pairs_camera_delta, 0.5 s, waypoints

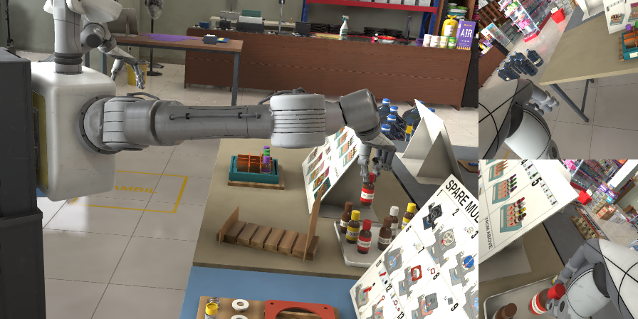R 348 48 1446, -7 94 32, 79 -15 60, 6, tips 16 33 133, 17 65 135, 7 47 75, -11 44 66. L -407 -263 1961, -8 95 32, -79 14 -60, 104, tips 9 10 133, 25 -112 135, 7 -113 135, -11 -113 131. Base. Camera 655, 7 -94 -32

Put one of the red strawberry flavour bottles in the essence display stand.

R: position x=-97 y=-55 z=+39 rotation rx=-0.3 ry=-0.7 rz=-0.1 grip=-6 thumb thumb_x=+1 thumb_y=+13 thumb_z=-4 index index_x=+1 index_y=-12 index_z=-4 middle middle_x=+0 middle_y=+0 middle_z=-5 ring ring_x=+0 ring_y=+1 ring_z=-5 | L: position x=-1 y=+0 z=+0 rotation rx=+0.0 ry=+0.0 rz=-0.1 | base forward=+0 left=+0 turn_left=+0.0
